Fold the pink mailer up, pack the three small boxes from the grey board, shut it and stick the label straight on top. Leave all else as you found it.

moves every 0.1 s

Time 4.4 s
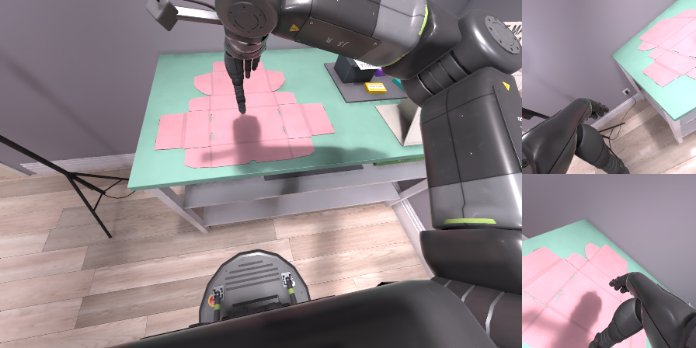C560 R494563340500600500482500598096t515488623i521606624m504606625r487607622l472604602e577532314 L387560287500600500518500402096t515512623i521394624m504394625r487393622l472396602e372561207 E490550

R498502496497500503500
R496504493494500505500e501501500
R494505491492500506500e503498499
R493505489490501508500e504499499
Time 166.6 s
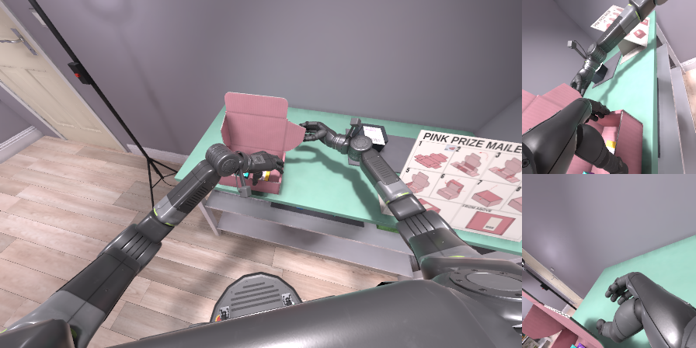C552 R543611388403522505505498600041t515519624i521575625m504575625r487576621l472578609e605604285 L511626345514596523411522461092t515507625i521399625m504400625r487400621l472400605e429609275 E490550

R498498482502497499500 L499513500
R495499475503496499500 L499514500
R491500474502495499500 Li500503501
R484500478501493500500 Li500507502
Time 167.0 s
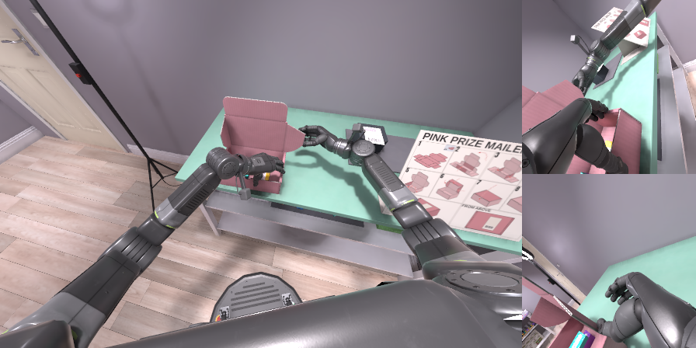C551 R542611380403523500499495600039t515521624i521575625m504575625r487576621l472578609e608605280 L512628346516595525411525462095t515507625i521393623m503401625r487400621l472400605e429610275 E490550

R477500483500491500500t500497501e500500500 L498509500i500509502m501499500
R471500490500491500500t501496501 Li500511503m502497500
R468500498500491499500t501495501 Li499512503
R470500502500493499500t501500500r500497500l500497500 Li499514503m503496500
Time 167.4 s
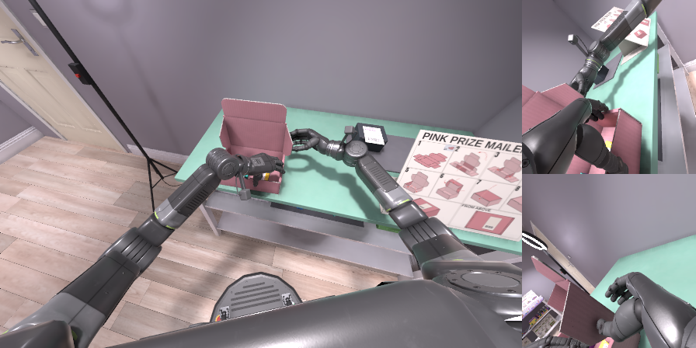C551 R531611374404524488487495599042t515519624i521575625m504575625r487576621l472578609e605606283 L512628346516595525411525461094t515507625i522393623m503402625r487400621l472400605e429610275 E490550

R477499502t501507499i500498500m500498500 Li499515504m503495500
R494499500500500500500t500501500i500499500m499500500r500500501l500501500 Li499517504
R514497497500504502500r500502500l500502500 Lt500499500i498518504m503494500
R524491496499505505500m500501500 Li498519504
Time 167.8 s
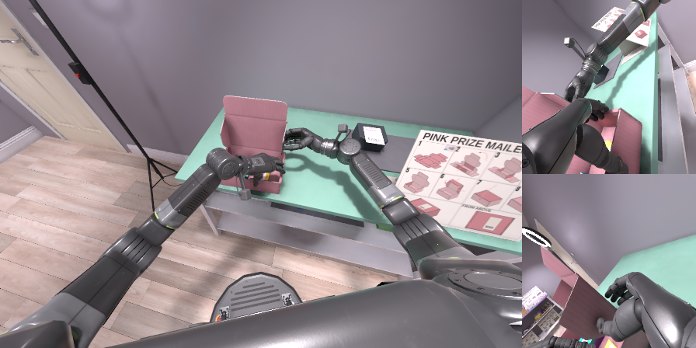C551 R529611374404523487486495599039t515521624i521574625m504574625r487575622l472577609e605606283 L512628346517595525411526461094t515507625i522393623m503402625r487400621l472400605e429610274 E490550

R520481497499504508500t500498500 Li498521504m503493500
R510473498499502512500t501498500 Li498522505
R499470498499500514500 L497508498498500503500i497523505m504492500
R488475500499497511500 Li497524504m504491499
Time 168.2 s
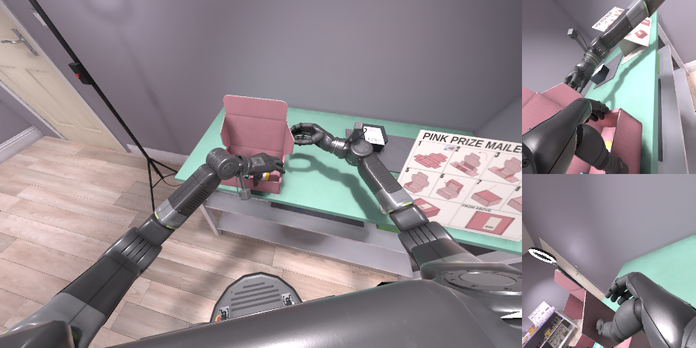C551 R534601373401508490490495599041t515519624i521574625m504575625r487575621l472577609e606607280 L512628346517595525412526461093t515507624i522394624m503403626r487400621l472400605e429611274 E490550

R478484504499494506500 Li497525504
R475492505499494503500t500501500r500497500l500497500 Li498526504m504490499
R479497502t501509499i500497500m500498500e492499510 L497509499i498526503
R483500501t502517497i500493499m500496499r500494500l500495500 Li498526503m504489499
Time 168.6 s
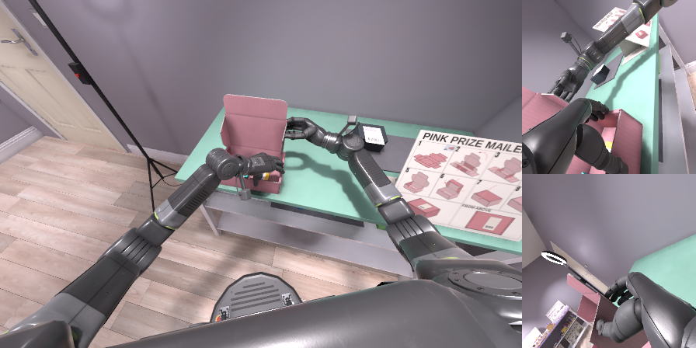C551 R526596374401501483483495598040t515520624i521574625m504574625r487573621l472575609e600608285 L512628346517595525412526461092t515506624i522396624m504403626r487400621l472400605e429611274 E490550

R486499502t502526493i500487497m500493498l500496500 Li497527503m504488499
R486499503t501515497i500492499m500496499 Li497527503m505487498
R485499504t500505500m500497500r500496500l500496500 Li497528503m505486498
R485500505t500499501i500497500r500496500l500496500 Lm505485498
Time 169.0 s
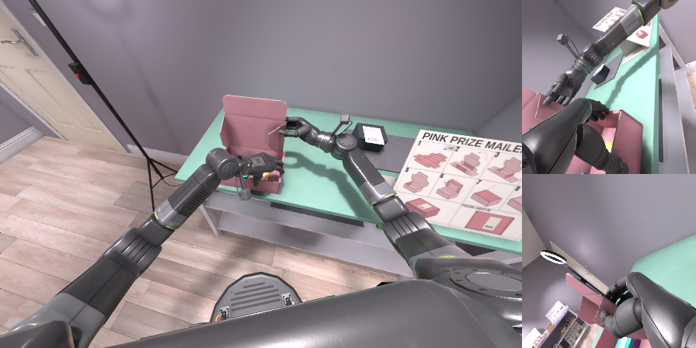C551 R521596375401501484483495599019t515534622i521566624m504569624r487568621l472571609e598608287 L512628346517595525412526461091t515507624i521397624m504404626r487400621l472400605e429611274 E490550

R486500505t500501500i500496499m500497500r500495500l500495500 Lt499500500i497529503m505484498
R488500505t501505499i500496500m500497500 Li498530503m505484498
R489500505t501508498i500496500m500497500 Lm505484498
R492499504t501509498i500496500m500497500r500498500l500498500 Li498530502
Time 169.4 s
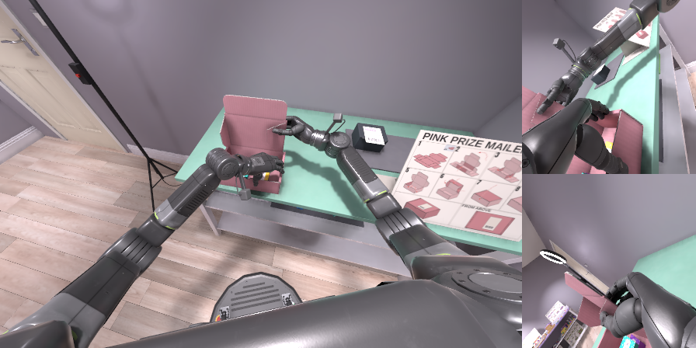C551 R517596377401501483483495598017t515533623i521563624m504566624r487564621l472566609e595608289 L512628346517595525412526461092t515507624i521397625m504402625r487400621l472400605e429611274 E490550

R495499502t500509498i500495499m500497500r500498500l500497500 Li497531502m505483497
Rt500508498i500494498m500496499r500497500
Rt500508498i500493498m500496499r500497500l500497500 Li497532502m505482497
Rt501509497i500493498 Lt499499500m505481497
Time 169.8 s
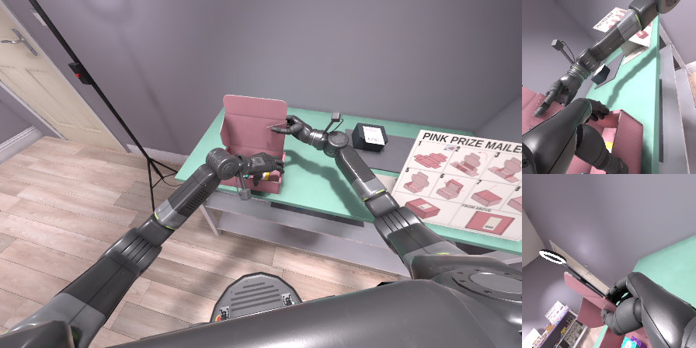C551 R516596378401501484483495599008t515538622i521560624m504561624r487560621l472562609e594608290 L512628346517595525412527461092t515507624i521398625m504403625r487400621l472400605e429611274 E490550

Rt501511496i500492498m500497499r500498500 Li498533502
Rt501513495i499491497m500496499l500499500 Lm506480497
Rt501514495r501497499l500499500 Lm506480497
Rt501515495i499490497m500496499r501496499l501498500 Li497534502m506479496
Rt502516494i500489497m500495499
Rt502518493i500488496m500495498 Lm506478496
R498500500t502520492i500487496m500494498l500499500 L497508498t499499500
Rt502521491i499487495m501494497r500496499l500499500 L497498497
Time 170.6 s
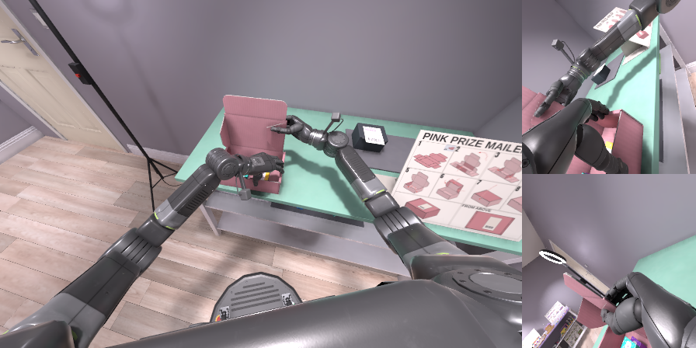C551 R516596378401501484484495599006t515538622i521559624m504560624r488559622l473559609e594608290 L512628346517595526412527461092t515507624i521398625m504402625r487400621l472400605e429611274 E490550

Rt502523491i499486495m501493498l500498500 L497486495t500498500i498519503m503490499r500503500l500502501
Rt502524489i499485494m501493497 L497482494t500492502i502501500m498511501r500507500l500505502
L497479494i502490499m496518503
L497477494500500500500t500493501m497513501r500502500l500502501
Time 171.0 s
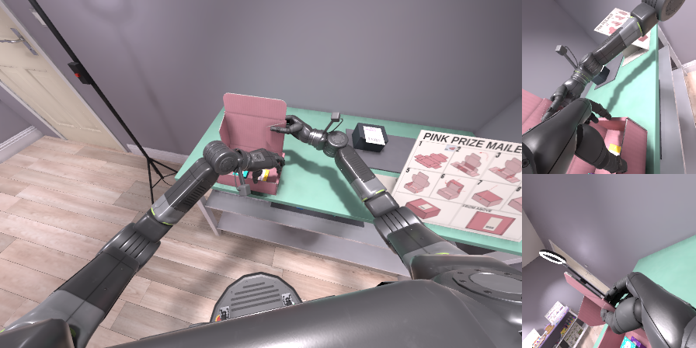C552 R515596378401501484484495599006t516538623i521558624m505559624r488557621l473557609e594608289 L511621344515596524411523461081t515501626i520411627m505399625r487406621l473407608e428608276 E490550

L496475494501499498500t500503499i501494498m499501500r500502500l499500500
L492469494502497494500t500503499i501499499m499504500r500502500
R499500497502499499500 L488464495504495489500t500499499i501501499m500505500r500505500l500503501
R498501490509500498500 L485460495505494486500t500494499i500504500m500505500
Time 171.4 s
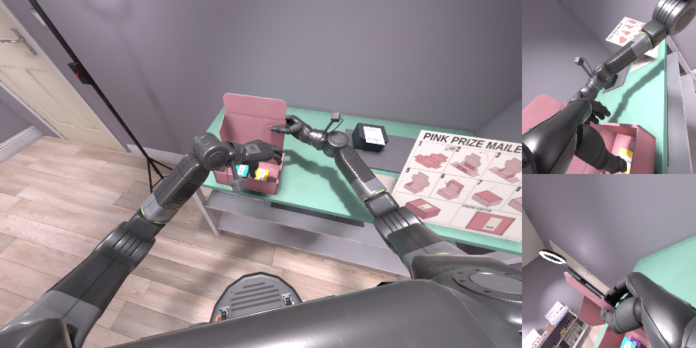C552 R515596378401501484484495599006t516538623i521559624m505559624r488557622l473557609e594608289 L509610342520594526414529459081t515501625i521406626m504404625r487408621l472407608e425607276 E490550

R496502482516500497500 L485459495506493484500t500491499i500504500m500505500r500505500l500505501
R496504478520500496500 L485458495506493484500t500497500i500504500m500505500r500504500
R496506477521499495500 L485459495506493484500t500496500i500504500m500505500r500505500l500505501
R496509477521499495500t500523490m500492497r500496498 L485459496506493484500t500496500i500504500m500505500r500504500l500503500
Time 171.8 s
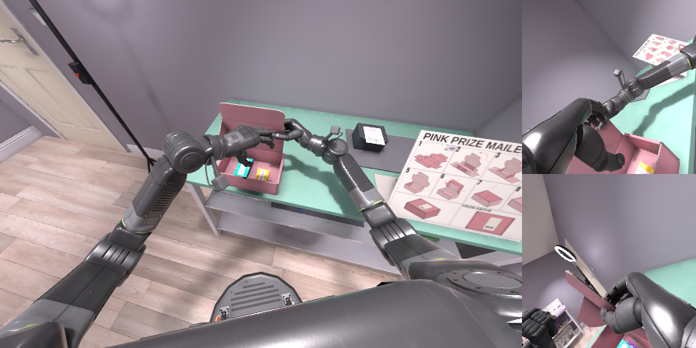C551 R514597370402510486483470594006t516538623i521559625m505559624r488557621l473557609e592614283 L503591341539584538430554454067t515494625i521412626m504412625r487414621l473413609e421610271 E490550

R496511478521499496500 L485459496506493484500t500497500i500504500m500505500r500505500l500505500
R497513480521500496500 L486459495506493484500t500496500i500504500m500505500r500504500
R498515481521500495500e490512484 L487462496506493485500t500496500i500504500m500505500e506509491
R498517482521500495500e490511485 L492476498504496490500t500496500i500505500m500504500e507507494
